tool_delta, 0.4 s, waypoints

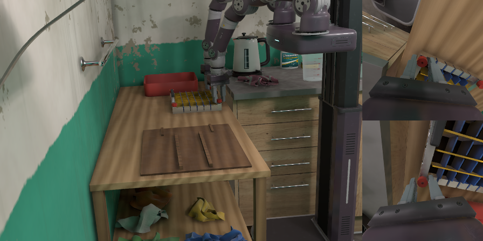R 129 518 2217, 0 100 0, -89 0 -45, 32. L 148 518 1940, 0 100 0, -95 0 -31, 32. Base. Camera 571, -2 30 95, 100 6 0

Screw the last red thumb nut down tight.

R501500500500500396500 L501500500500500397500 B500500500
